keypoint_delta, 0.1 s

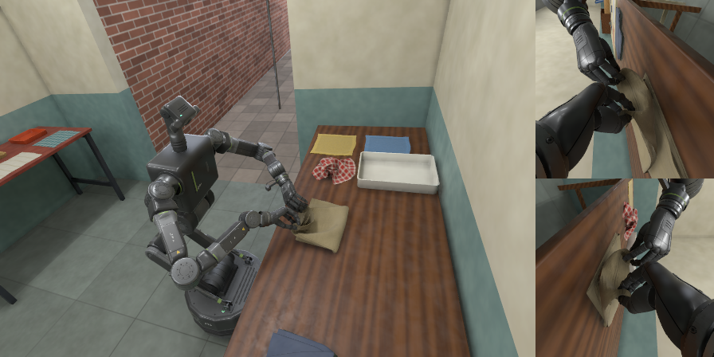R -5 904 891, 73 65 -20, 37 -14 92, 1, tips 13 40 124, 22 56 126, 4 57 126, -13 49 121, -27 52 109. L 38 904 1002, 71 65 -28, 25 14 96, 0, tips 17 -45 122, 30 -55 125, 3 -54 125, -12 -49 122, -27 -51 109. Base. Camera 986, -8 58 81, 99 13 0

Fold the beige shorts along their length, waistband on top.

R487515504512486501508487493t504515495i498489496m500494498r500500500l500500500 L486515505510486496510486496t502474485i490517492m501509495r500500500l500500500 B500500500
